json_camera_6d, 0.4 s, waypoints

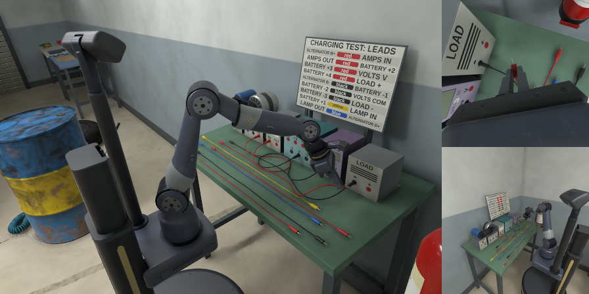R 392 123 989, 55 80 25, -33 48 -81, 11. Base. Camera 723, -10 -87 -48
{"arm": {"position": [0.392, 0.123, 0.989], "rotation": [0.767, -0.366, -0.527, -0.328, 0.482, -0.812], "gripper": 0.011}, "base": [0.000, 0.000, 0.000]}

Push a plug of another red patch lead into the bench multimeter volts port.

{"arm": {"position": [0.383, 0.099, 1.037], "rotation": [0.811, -0.528, -0.252, 0.037, 0.476, -0.879], "gripper": 0.000}, "base": [0.000, 0.000, 0.000]}
